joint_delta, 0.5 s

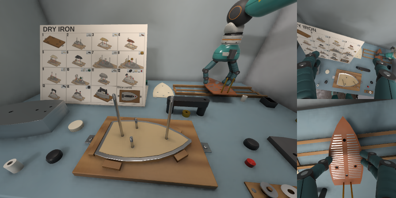R joints 94 62 -100 65 -73 69 -56, 573 -375 57, 0 -2 -100, -27 -96 2, 68, tips 0 -44 145, 12 40 147, -12 43 147. L joints 120 55 -68 93 -87 86 -22, 536 63 403, 48 -16 -86, -4 -99 16, 126, tips 0 75 145, 12 -74 147, -12 -74 147. Torso joints 472. Base. Head -8 32. Camera 196 -13 225, 84 -12 -53, -14 -99 0

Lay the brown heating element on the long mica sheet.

R583546484737471507900485t500532493i500475495m500473496 L499500499500500499500500 B500500500 E500500
